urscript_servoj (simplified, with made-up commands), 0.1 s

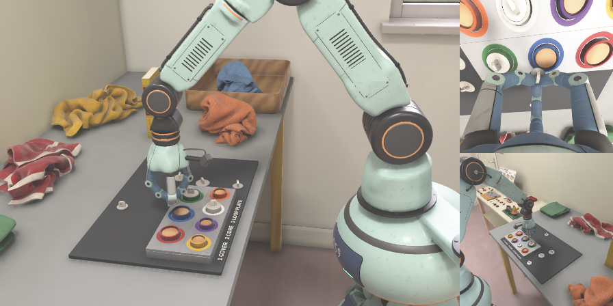R joints 15 22 109 3 41 -49, 438 -124 55, 1 0 -100, 86 51 1, 1, tips 0 -9 133, 8 7 133, -5 3 131. Torso joints 279. Base. Camera 484 840 633, -17 -88 -44, -98 20 -3
servoj([0.2692, 0.3907, 1.8967, 0.0538, 0.7156, -0.8465])
rq_move(254)
set_thumb([0.000, -0.009, 0.133])
set_index([0.008, 0.007, 0.133])
set_middle([-0.005, 0.003, 0.131])
set_torso([0.279])
set_base([0.000, 0.000, 0.0000])

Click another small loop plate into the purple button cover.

servoj([0.2070, 0.3189, 2.0245, 0.0520, 0.6635, -0.6719])
rq_move(255)
set_thumb([0.000, 0.002, 0.125])
set_index([-0.003, -0.006, 0.121])
set_middle([0.005, -0.002, 0.123])
